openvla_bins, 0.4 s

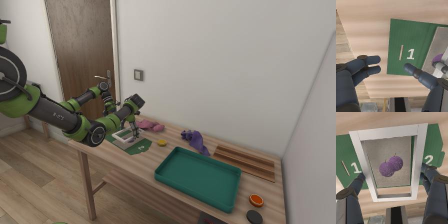R -247 128 1117, -7 91 40, 79 30 -54, 116, tips 0 -67 146, 12 66 147, -12 66 147. L -387 69 1211, -6 91 41, 79 30 -53, 45, tips 0 32 130, 12 -30 131, -12 -29 131. Base. Camera 1412, 6 -91 -41

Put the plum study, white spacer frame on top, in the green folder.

127 127 129 128 128 128 205 128 128 128 128 128 128 128 128 128 128 128 128 127 128 127 80 128 127 128 128 128 127 128 129 128 128 128 128
